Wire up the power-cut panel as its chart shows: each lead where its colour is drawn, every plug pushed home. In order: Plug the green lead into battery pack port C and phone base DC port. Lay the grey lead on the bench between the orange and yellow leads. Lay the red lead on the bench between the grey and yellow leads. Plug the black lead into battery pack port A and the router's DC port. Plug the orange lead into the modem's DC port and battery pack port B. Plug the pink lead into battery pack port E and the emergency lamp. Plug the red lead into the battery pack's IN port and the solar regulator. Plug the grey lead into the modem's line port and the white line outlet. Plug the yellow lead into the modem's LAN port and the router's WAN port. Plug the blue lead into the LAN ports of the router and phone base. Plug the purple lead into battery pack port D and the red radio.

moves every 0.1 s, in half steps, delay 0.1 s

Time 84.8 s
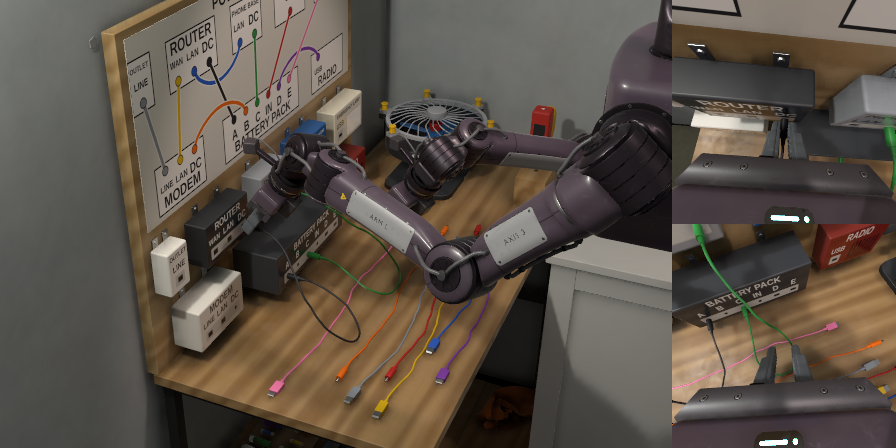C530 R522737658458582538567500575021e627708666 L457723630447581525542500591010e546696551

hold
hold
hold
L504498498
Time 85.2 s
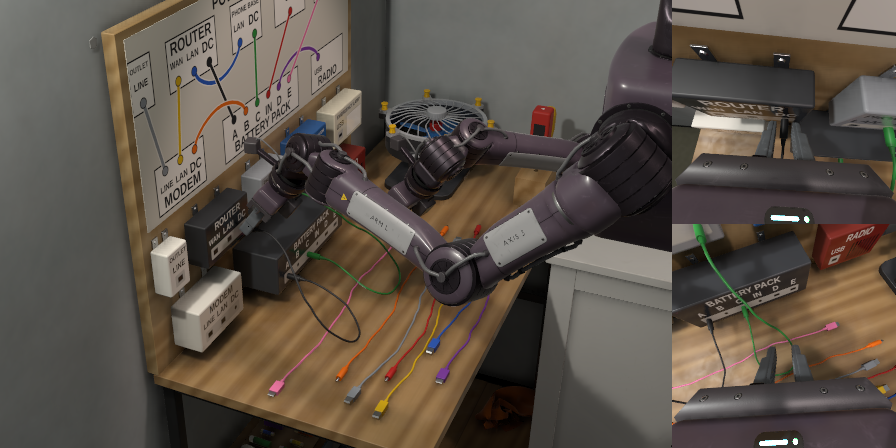C530 R522736658457582538567500575021e627708666 L457723630446581525542500591021e546696550

L509492496
L515484491
L528474485
R502498499 L543470478
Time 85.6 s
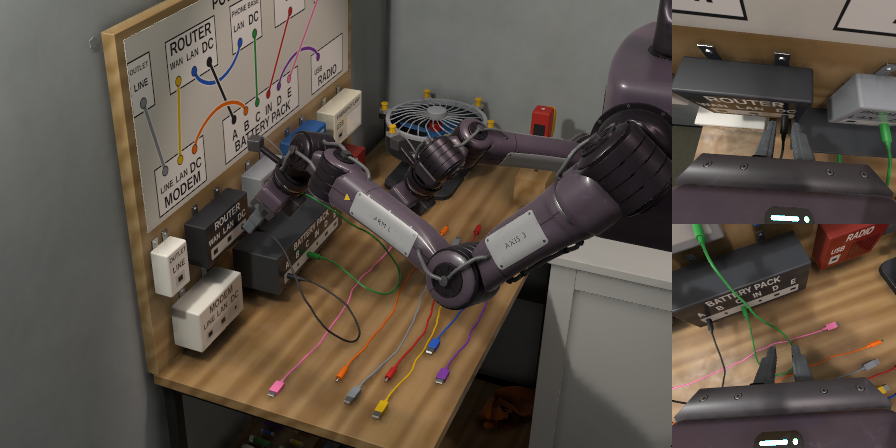C530 R522737658457582538567500575021e627708666 L459721629446580525542500591021e547697549

R505498502500502500500 L556474469500498500500
R508500507500504500500 L565482463500494500500
R517502517500508500500 L567496454502484499500
R524506528500512500500 L562508445502476499500
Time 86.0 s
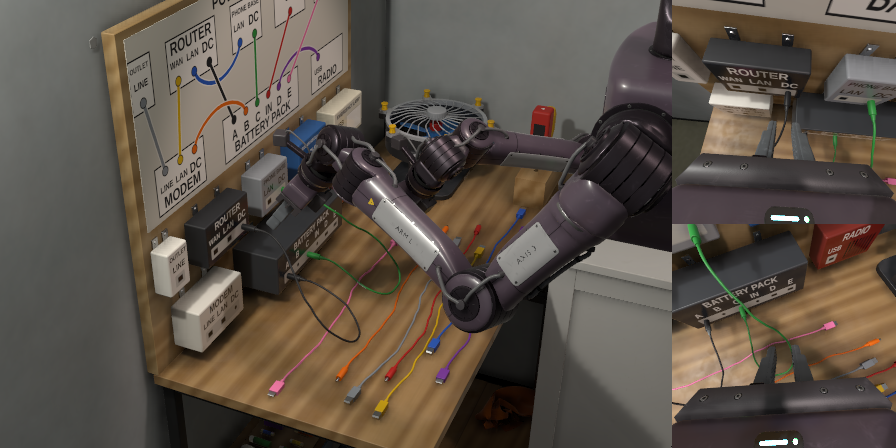C530 R523737659458582539568500573021e627708666 L472716622445580524539499592021e553703544

R530508537500514500500 L558514440501470502500
R535508541501518502500 L555518437501466502500
R538508544501518502500 L554520435503464501500
R538508544500518500500 L554520435503464501500
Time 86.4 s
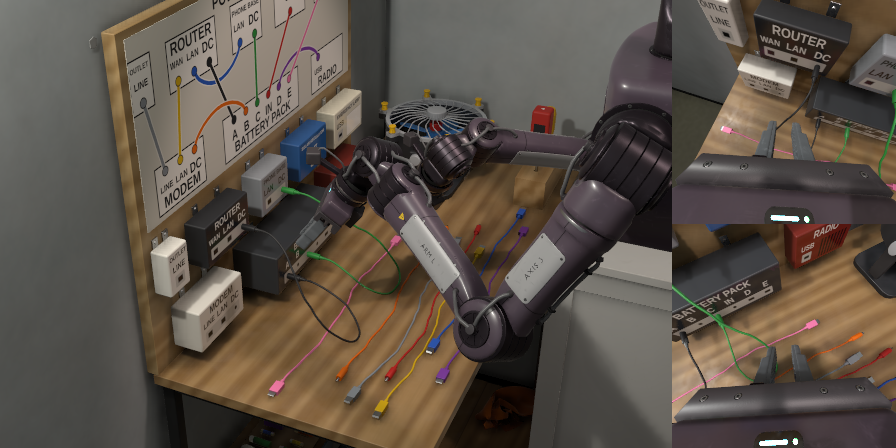C530 R529738666462582543575500566021e633707668 L483719611441579513520498598021e555707529

R538510544500518500500 L554520435503464501500
R536508545500518500500 L552518436503464501500e490484450
R536508545500518500500 L552518436503462501500
R538510544500518500500 L553520438503462501500
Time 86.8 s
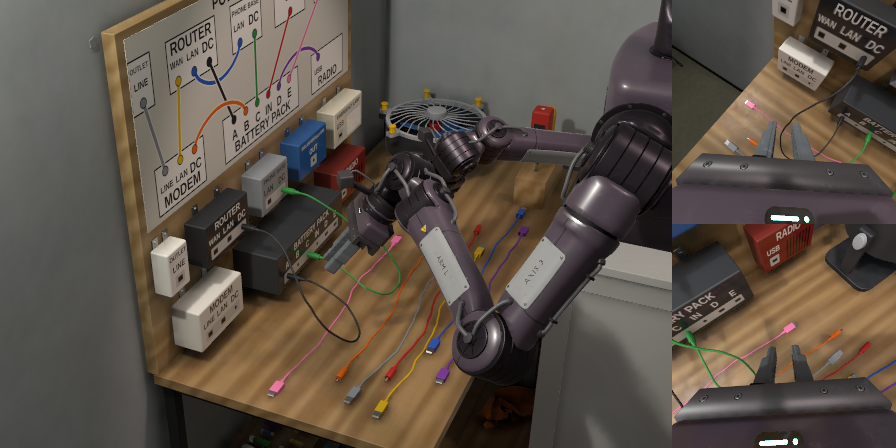C530 R538741677469582548584501554021e640707670 L496724596438578497490496599021e553704514

R537510542500518500500 L551522439502464499500
R533510538500516500500 L545526444502464499500
R527510529502512499500 L533536456499462498500
R520512524502510499500 L521546470499464498500
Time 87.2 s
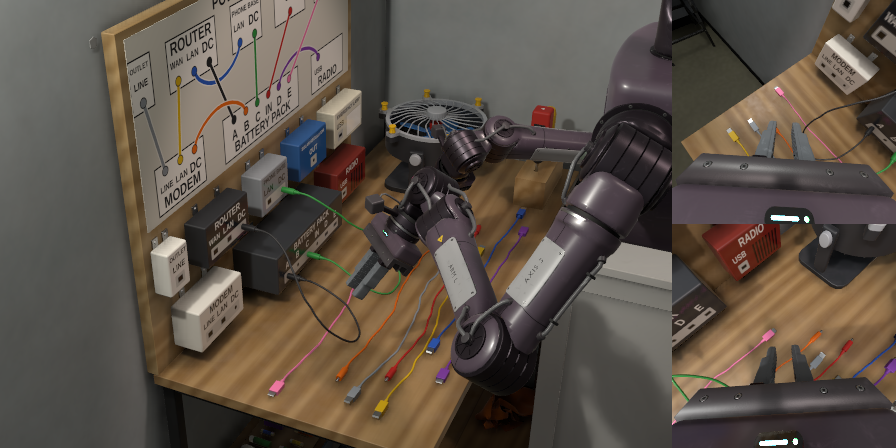C530 R545743686475582552590501543021e646706671 L506729583441579482463494593021e552700505

R517514518500508500500 L512552479500464496500
R516514515500506500500 L508556483499464494500
R515514513500506500500 L508558485499464494500
R513514514500506500500 L508558485500464496500
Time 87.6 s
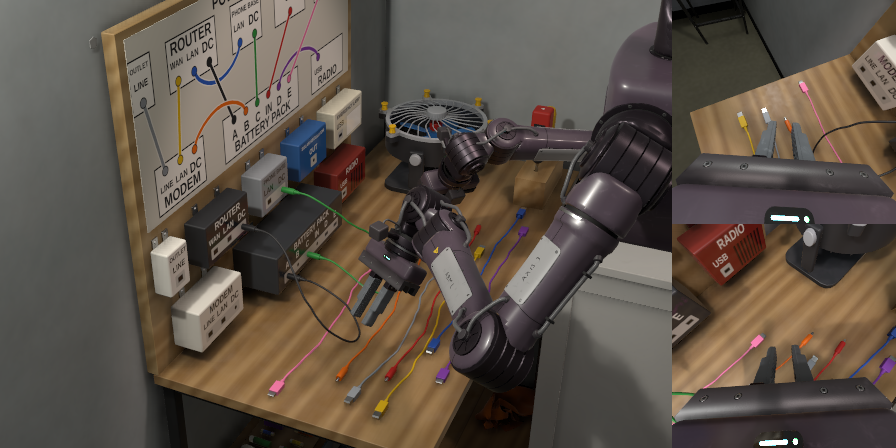C530 R549747691478582553593500537021e649705673 L508741579451580466439496579021e552701508

R513514514500506500500 L508556485498466496500
R516514515500508500500 L505554487498466496500
R520520519500508500500 L495548494501468497500
R523526525500510500500 L485540500501472497500
